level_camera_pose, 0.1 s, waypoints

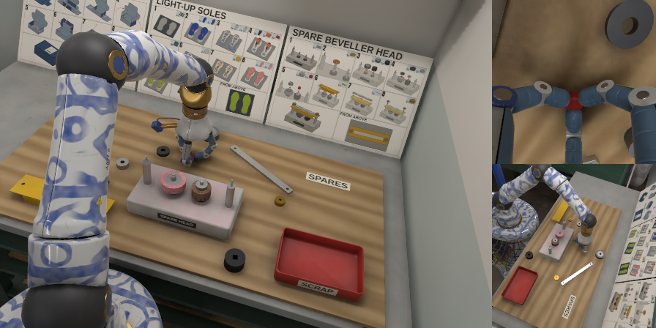R -55 701 763, -1 100 -1, 25 1 97, 12, tips 0 -14 132, 12 7 133, -12 7 132. Base. Camera 721, 9 67 73, 99 -13 0
R486675441499600499525501597012t500500500i500500500m500500500 B500500500

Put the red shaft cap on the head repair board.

R486676441500600499524501597009t500517485i474485474m525487475
